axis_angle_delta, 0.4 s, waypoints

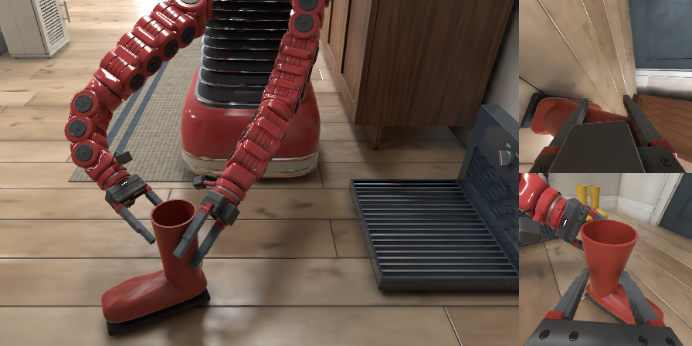R 682 -179 185, 53 72 -46, 81 -59 0, 59. L 757 -114 176, 70 -50 -51, 45 -25 86, 66. Camera 1367 29 797, -83 0 -56, 0 100 0

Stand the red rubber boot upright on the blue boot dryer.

right position: 0.4 0.6 2.7; rotation: 0.75 -0.62 0.24 0.4; gripper: 5.7
left position: -0.4 -0.7 2.6; rotation: -0.76 0.31 -0.58 0.3
